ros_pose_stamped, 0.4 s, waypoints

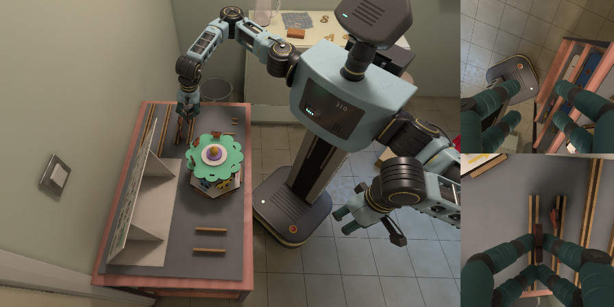R 363 -430 151, 12 -7 -99, 71 -69 14, 0, tips 19 -7 130, 19 9 131, -19 5 130, -19 -5 130. L 360 249 307, 0 0 -100, 91 -41 0, 33, tips 19 25 131, 19 -25 131, -19 -25 131, -19 25 131. Base. Camera 717 186 936, -37 -39 -84, -72 69 0
right_pose: {position: {x: 0.3629, y: -0.4299, z: 0.1514}, orientation: {x: 0.919, y: 0.389, z: 0.045, w: 0.055}}
right_gripper: {position: 0.0000}
right_thumb: {thumb_x: 0.0186, thumb_y: -0.0068, thumb_z: 0.1299}
right_index: {index_x: 0.0186, index_y: 0.0086, index_z: 0.1307}
right_middle: {middle_x: -0.0186, middle_y: 0.0047, middle_z: 0.1298}
right_ring: {ring_x: -0.0186, ring_y: -0.0048, ring_z: 0.1297}
left_pose: {position: {x: 0.3596, y: 0.2490, z: 0.3068}, orientation: {x: -0.840, y: -0.543, z: -0.001, w: 0.001}}
left_gripper: {position: 0.0330}
left_thumb: {thumb_x: 0.0186, thumb_y: 0.0247, thumb_z: 0.1310}
left_index: {index_x: 0.0186, index_y: -0.0245, index_z: 0.1313}
left_middle: {middle_x: -0.0186, middle_y: -0.0252, middle_z: 0.1311}
left_ring: {ring_x: -0.0186, ring_y: 0.0247, ring_z: 0.1308}
base: {forward: 0.0000, left: 0.0000, turn_left: 0.000}

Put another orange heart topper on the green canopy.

right_pose: {position: {x: 0.3924, y: -0.2790, z: 0.2508}, orientation: {x: 0.968, y: 0.239, z: 0.077, w: 0.013}}
right_thumb: {thumb_x: 0.0187, thumb_y: 0.0163, thumb_z: 0.1153}
right_index: {index_x: 0.0186, index_y: -0.0271, index_z: 0.1046}
right_middle: {middle_x: -0.0186, middle_y: -0.0273, middle_z: 0.1048}
right_ring: {ring_x: -0.0186, ring_y: 0.0271, ring_z: 0.1048}
left_pose: {position: {x: 0.3594, y: 0.2491, z: 0.3068}, orientation: {x: -0.840, y: -0.543, z: -0.001, w: 0.001}}
left_gripper: {position: 0.0332}
left_thumb: {thumb_x: 0.0186, thumb_y: 0.0244, thumb_z: 0.1311}
left_index: {index_x: 0.0186, index_y: -0.0248, index_z: 0.1313}
left_middle: {middle_x: -0.0186, middle_y: -0.0254, middle_z: 0.1311}
left_ring: {ring_x: -0.0186, ring_y: 0.0240, ring_z: 0.1304}
base: {forward: 0.0000, left: -0.0001, turn_left: 0.000}
